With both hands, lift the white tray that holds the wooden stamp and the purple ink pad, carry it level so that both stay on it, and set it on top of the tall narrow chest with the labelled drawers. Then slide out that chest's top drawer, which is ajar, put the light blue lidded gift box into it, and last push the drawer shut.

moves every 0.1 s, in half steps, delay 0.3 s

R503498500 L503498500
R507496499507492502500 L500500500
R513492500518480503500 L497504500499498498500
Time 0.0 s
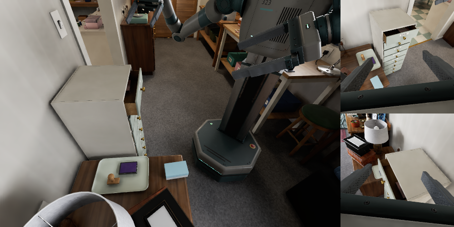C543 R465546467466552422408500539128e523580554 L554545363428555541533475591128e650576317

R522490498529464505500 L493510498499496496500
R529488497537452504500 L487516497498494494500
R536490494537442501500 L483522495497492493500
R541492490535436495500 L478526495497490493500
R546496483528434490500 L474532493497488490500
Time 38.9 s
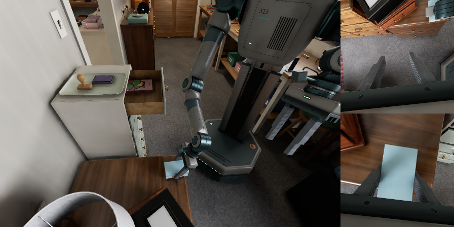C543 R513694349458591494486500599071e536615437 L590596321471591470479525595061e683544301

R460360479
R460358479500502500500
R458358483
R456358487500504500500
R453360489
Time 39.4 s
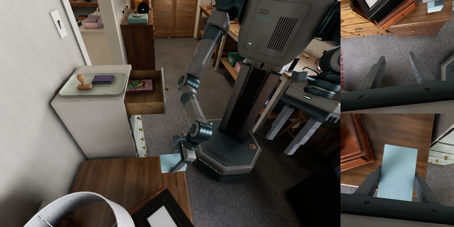C543 R506668345458591495488500599071e528609433 L590596321471591470479525595061e683544301

R449360495
R446362503503502500500
R439366513
R432374527e448446493
R427384546e439450516
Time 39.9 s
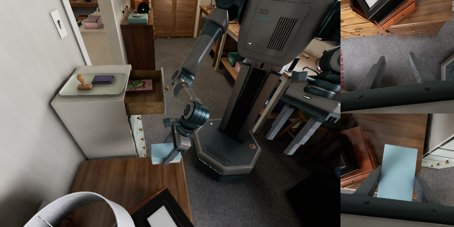C543 R497640342458591495490501599071e519598427 L590596321471591470479525595061e683544301

R428396566e408434546
R432408591e379414580
R443424611e371406605
R457436628e381410620
R469446636e398418629
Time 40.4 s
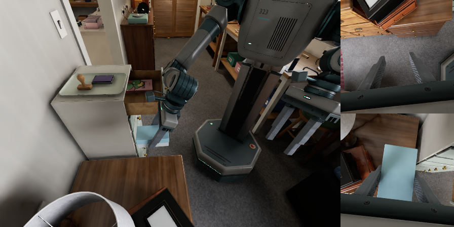C543 R482615351458590496490500600071e504586432 L590596321471591470479525595061e683544301

R478452641e416430632
R483460645e429430635 L501498502
R486466645e437422638
R487470642500502497500e444408643
R489476635e456406639
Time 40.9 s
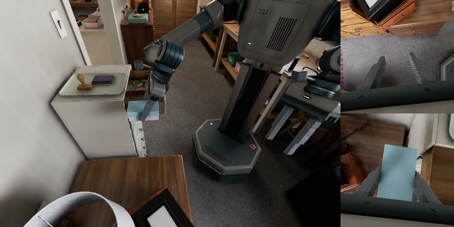C543 R475604376457590496490500600071e483570457 L590596322471591470479525595061e683544301

R490484627e468408632
R492492614e479416620
R492496602e489432607
R491498587
R492500573
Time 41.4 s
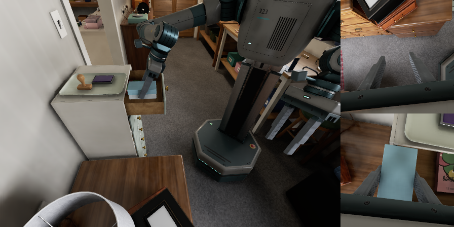C543 R472599400457590495491501600071e473552484 L590596322471591470479525595061e683544301

R495500548
R499500527
hold
hold
hold
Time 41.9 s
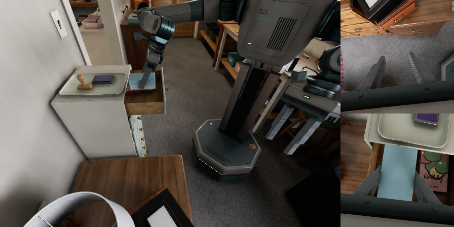C543 R469599415458591496491500600071e473546499 L590596322471591470479525595061e683544301

hold
hold
hold
R504496499
hold
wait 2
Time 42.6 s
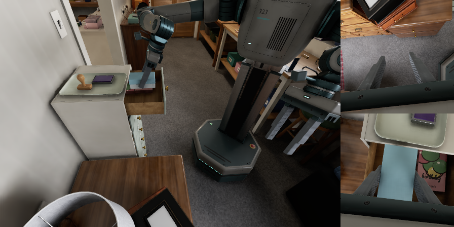C543 R469599416458591496491500600071e473546499 L590596322471591470479525595061e683544301

R503526500
R501556502
R503586503
R503598503
R503596503
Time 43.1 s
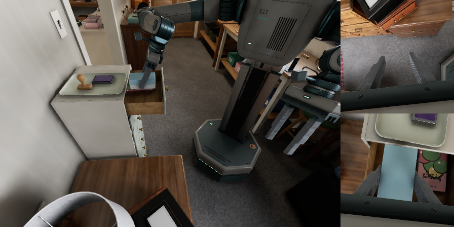C543 R470604415458591496491500600071e474547499 L590596322471591470479525595061e683544301

R503586500
R503572500
R503558500
R501544502
R503532503500500500518
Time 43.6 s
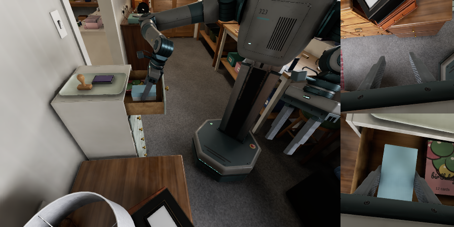C543 R470621415458591496491500600071e475555500 L590596322471591470479525595061e683544301

hold
hold
hold
hold
hold
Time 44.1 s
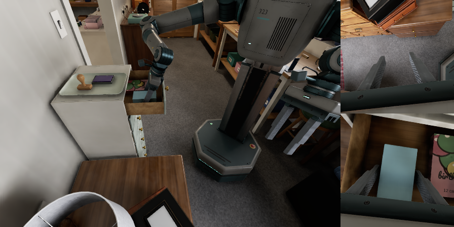C543 R470628416458591496491500600089e476558500 L590596322471591470479525595061e683544301

R500476500
R500452500
R500422500
R504402502
R506384501
R514378501502500499485
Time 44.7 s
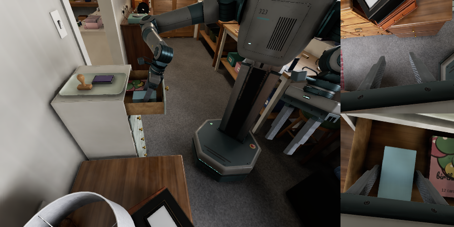C543 R470620415458591496491500600089e476556500 L590596322471591470479525595061e683544301

R548398502501500492500
R588428504502500483477
R619462504502500477500e491476461
R636484506503500475486e492478455
R637496504503500472500e490472459
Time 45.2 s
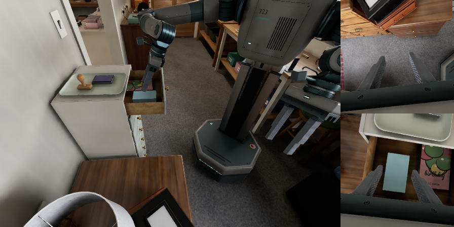C543 R476601416462592496491500600058e474548498 L590596322471591470479525595061e683544301

R632506507503500472492e493478459
R605526505503500475500e498494468
R575550504502500477496
R541566503503502482500
R517570502501502486500
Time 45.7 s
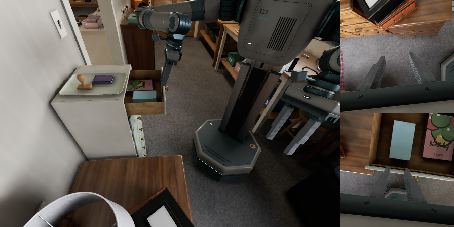C543 R502601417479598498491500600032e472544490 L590596321471591470479525595061e683544301

R503562500500500490500
R496550501499500493500
R486532501
R470516498500500500497
R452504498499500506500
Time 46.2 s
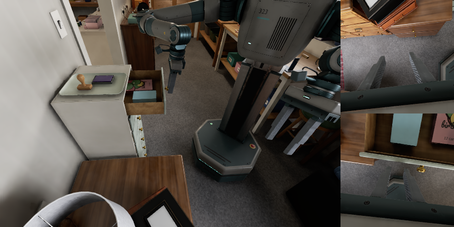C543 R505614417487599499491500600032e473549492 L590596322471591470479525595061e683544301

R438500496499500511500
R421498495498500517500
R408498495498500523500
R398498495497500525500
R395498495497500525500
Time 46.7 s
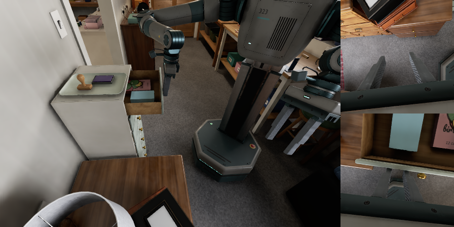C543 R494615416482598499491500600029e473549495 L590596322471591470479525595061e683544301

R398498495499500524500
R404496496498500523500
R412496496498500523500
R421496495498500520500
R432498496498500517500
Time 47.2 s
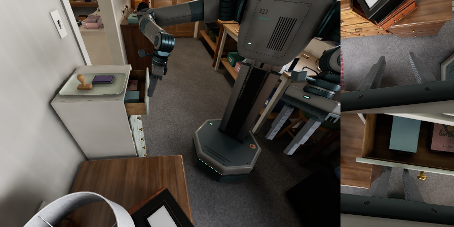C543 R475616414468595497491500600029e473548497 L590596322471591470479525595061e683544301

R442498495
R455498498
R463498499
R470496498500500503500
R477496498
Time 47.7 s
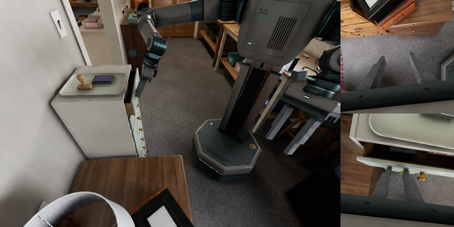C543 R461616413459591497491500600029e474547499 L590596322471591470479525595061e683544301

R483496498
R487498500
R490498500
R490498500
R492498499
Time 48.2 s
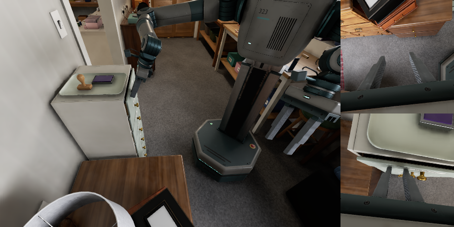C543 R456615413458591497492500600029e474547499 L590596322471591470479525595061e683544301

R493498501
hold
hold
R510496502498500501510
R531492503498500501523
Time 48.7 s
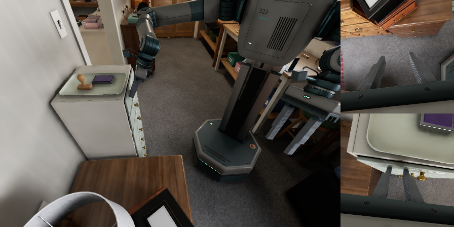C543 R456615413458591497492500600029e474547499 L591596322471591470479525595061e683544301

R558488507e499498496
R580478507500498500513e497492487
R586468508e496490483
R585462506500500500509e496496480
R576460505e497498477
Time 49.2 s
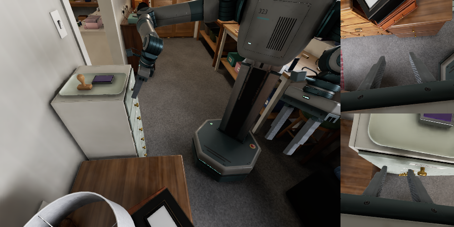C543 R462614413458591496491500600065e473547499 L590596322471591470479525595061e683544301

R566460506500500500506e497494474
R556464506
R546468506
R532478505
hold
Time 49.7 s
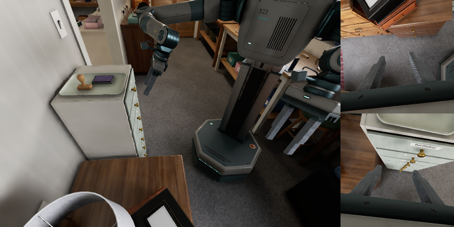C543 R478606414458590496491501600080e473545496 L590596322471591470479525595061e683544301

hold
hold
hold
hold
hold
